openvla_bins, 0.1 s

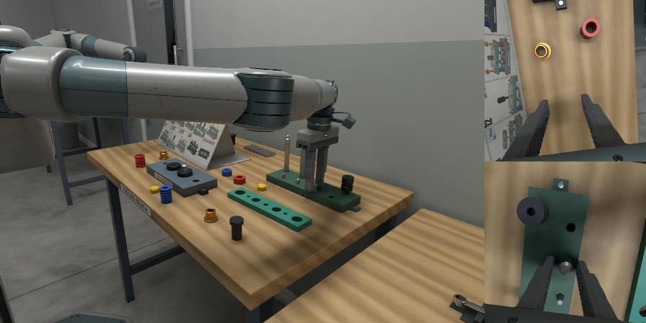R 209 68 890, 0 94 33, -77 21 -60, 37. L -407 -152 1245, 0 94 33, -77 21 -60, 52. Base. Camera 399, 0 -94 -33

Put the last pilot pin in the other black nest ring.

128 128 128 128 128 127 0 128 128 128 128 128 128 103 128 128 128
